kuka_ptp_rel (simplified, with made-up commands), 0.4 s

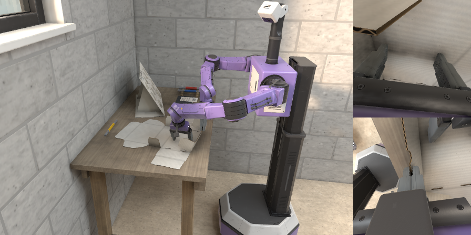R joints 94 -2 78 89 -65 -84 38, 404 146 73, 7 13 -99, 97 -22 4, 5. L joints 90 47 71 89 -46 -78 -51, 512 178 21, -14 -33 -93, 96 -29 -4, 85. Torso joints 714. Base. Camera 456 1559 801, 6 -90 -43, -100 -7 0

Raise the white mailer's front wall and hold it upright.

R: PTP_REL {A1 -0.58, A2 0.17, A3 0.19, A4 -1.80, A5 1.01, A6 -0.14, A7 -1.16}
R: GRIP(15.7)
L: PTP_REL {A1 -0.02, A2 -0.19, A3 -0.06, A4 -0.35, A5 0.20, A6 -0.06, A7 -0.17}
L: GRIP(85.6)
